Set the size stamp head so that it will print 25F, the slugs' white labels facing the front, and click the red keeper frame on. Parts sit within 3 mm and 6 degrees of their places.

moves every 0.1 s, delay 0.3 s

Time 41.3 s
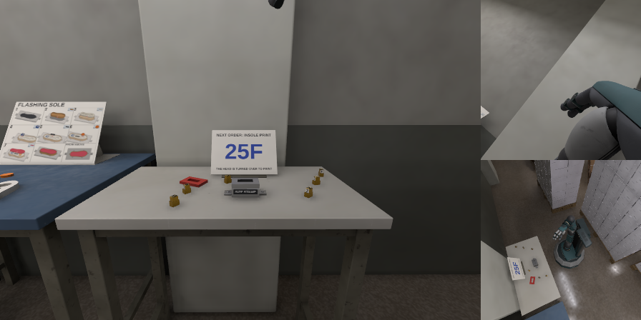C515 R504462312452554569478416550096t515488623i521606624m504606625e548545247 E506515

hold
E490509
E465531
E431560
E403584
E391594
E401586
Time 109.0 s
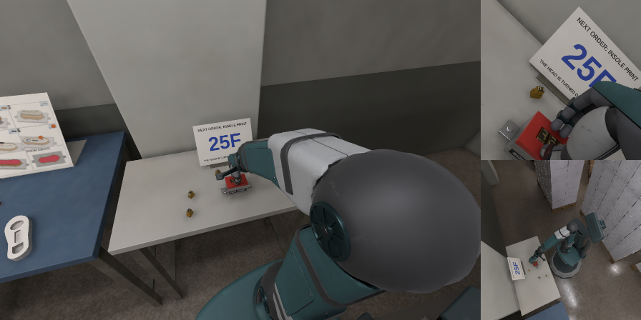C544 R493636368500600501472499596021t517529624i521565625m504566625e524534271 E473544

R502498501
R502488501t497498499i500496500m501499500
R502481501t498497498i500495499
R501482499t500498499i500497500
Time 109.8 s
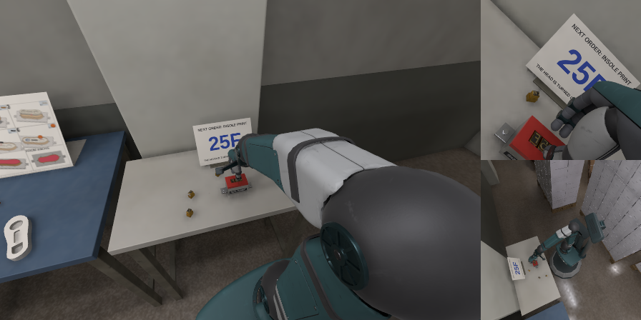C544 R493629367500600500472500596020t513530624i521565625m504566625e526534266 E473544

R501499500t501492500i500506500m500505500
R503494500498501499500t501480500i500517500m500517500
R505488499495501499500t501475500i500522500m500520500
R509478498491503498500i500517500m500517500
R513469497487504497500
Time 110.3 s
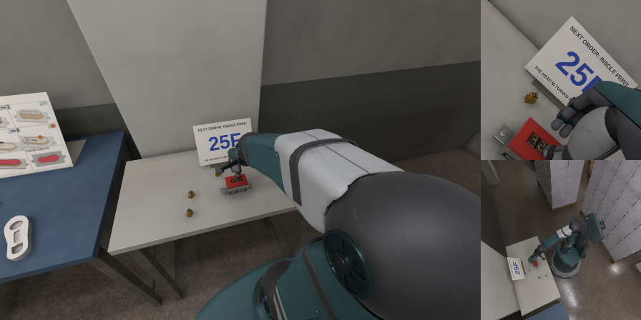C544 R493629367500600500472500596023t514529624i521567625m504567625e526534265 E473544

R515464497485504496500
R516465497486504497500
R513473498489503497500m500501500
R509482498492502498500
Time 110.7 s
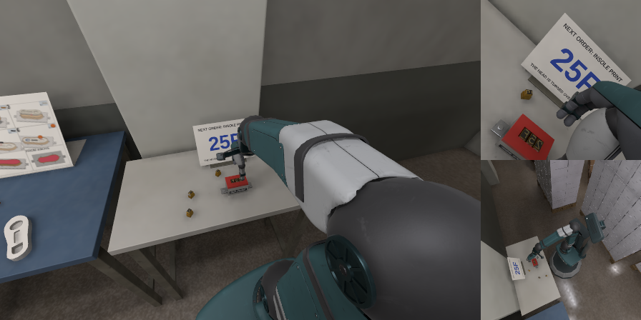C544 R497620366503599489476512596068t515505624i521589626m504588625e526535264 E473544

R505492500
hold
hold
R500500500
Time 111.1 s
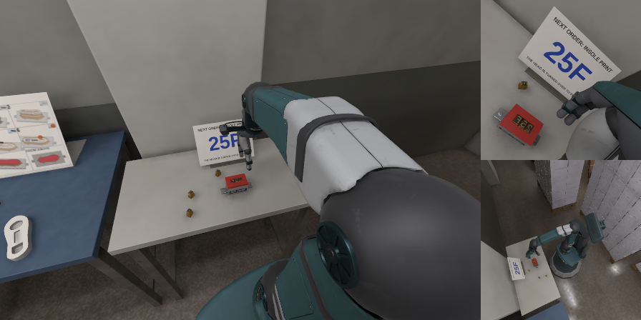C544 R502608364506596473481528594070t515504624i521589625m504589625e525534266 E473544

hold
hold
hold
hold
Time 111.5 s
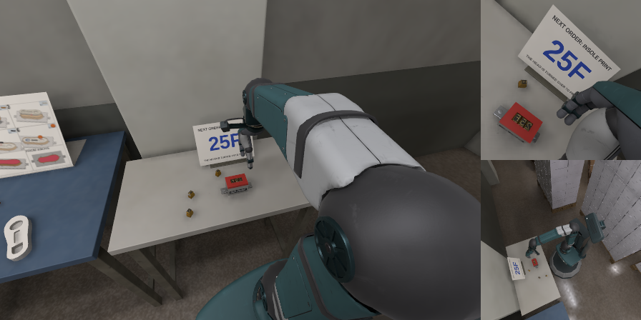C544 R502608364506596472481529594070t515504624i521589625m504589625e525534267 E473544

hold
hold
hold
hold
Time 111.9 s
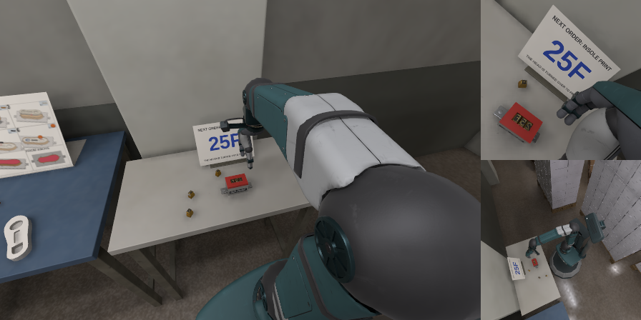C544 R502608364506596472481529594070t515504624i521589625m504589625e525534267 E473544

done
